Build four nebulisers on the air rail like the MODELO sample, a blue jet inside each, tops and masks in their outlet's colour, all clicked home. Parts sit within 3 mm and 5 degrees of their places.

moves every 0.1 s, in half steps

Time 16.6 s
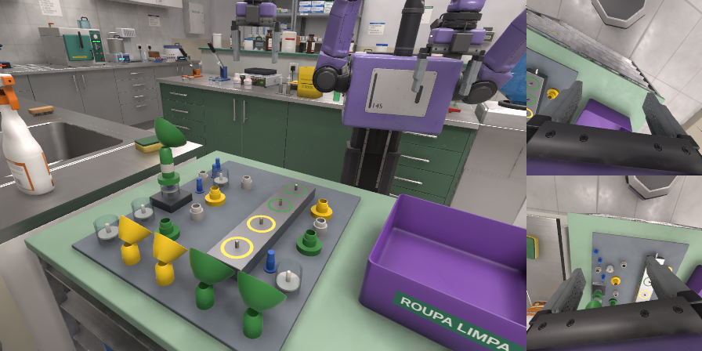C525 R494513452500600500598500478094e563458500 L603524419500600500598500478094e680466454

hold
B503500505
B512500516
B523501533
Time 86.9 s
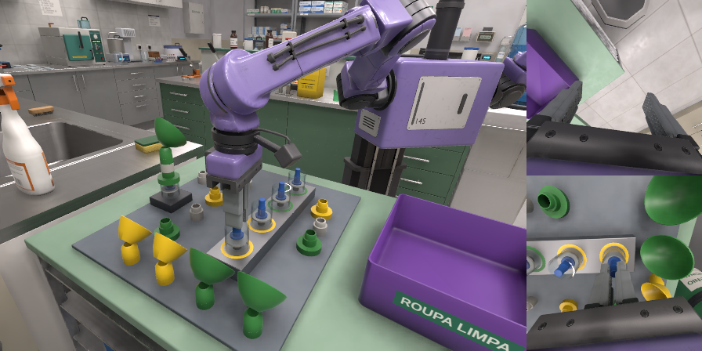C525 R490569347500600500463500407011e558490390 L647524378500600500598500520094e703466441

hold
R499506502
hold
hold
R502500501500500500514
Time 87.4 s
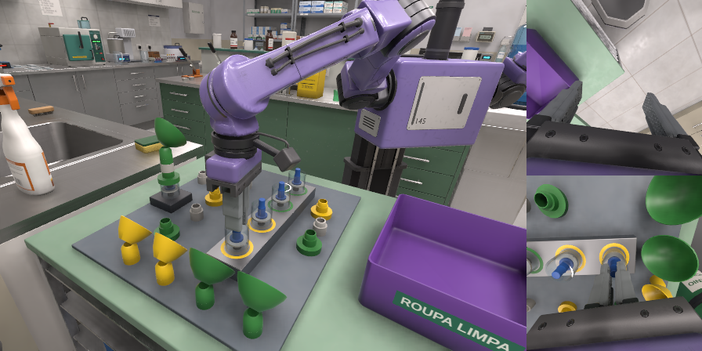C525 R490571347500600499463499407011e558491390 L647524379500600500598500520094e703466441

hold
hold
hold
R500496500
R496478501500498500500
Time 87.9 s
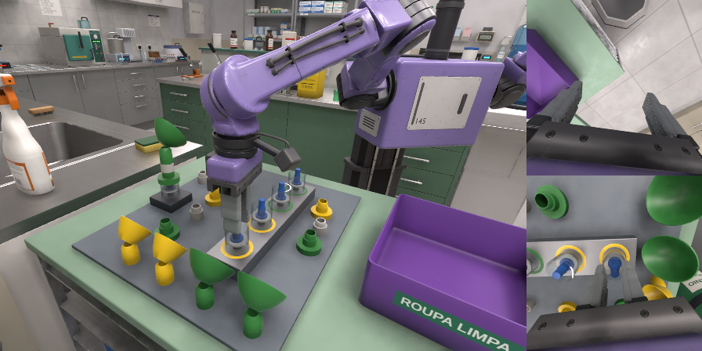C525 R490570347500600499463499407025e558491390 L647524378500600500598500520094e703466441

R488460505500494500517
R465456516500482500500e475488511
R441466527500468500500e458494512
R423482536502458501500e443504509
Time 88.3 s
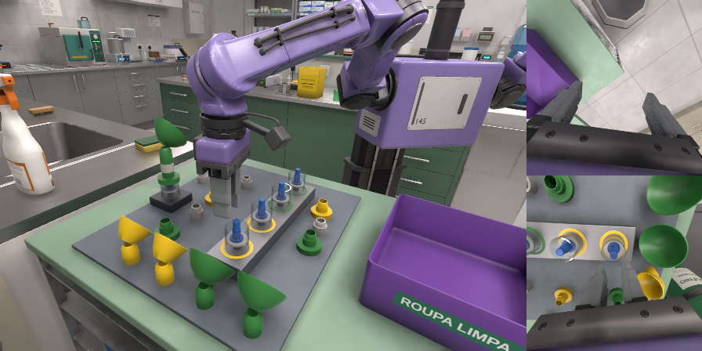C525 R484564350500600499474499404030e555489392 L647524379500600500598500520094e703466441

R414492537502454501500e433506512
R412498539500452500500e431510513
R414500539500452500500
R414502539499452502500
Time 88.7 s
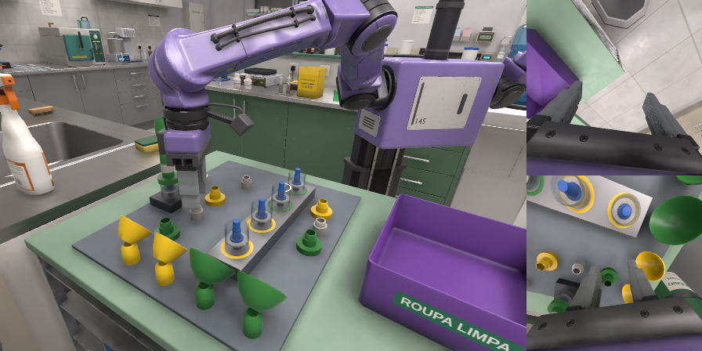C525 R470564356501600500501500400042e544490394 L647524378500600500598500520094e703466441

R416508538499452502500
R419528537499456502500
R426550535500460500500
R446566524500472500500
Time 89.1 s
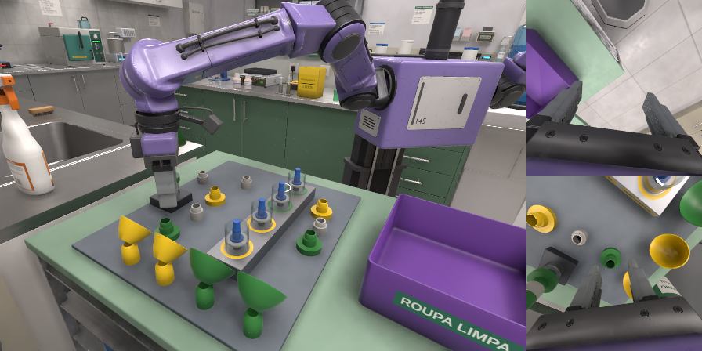C525 R456569362501600500526500403042e532494397 L647524379500600500598500520094e703466441

R468566515499482502500
R488546505499492502500
hold
hold
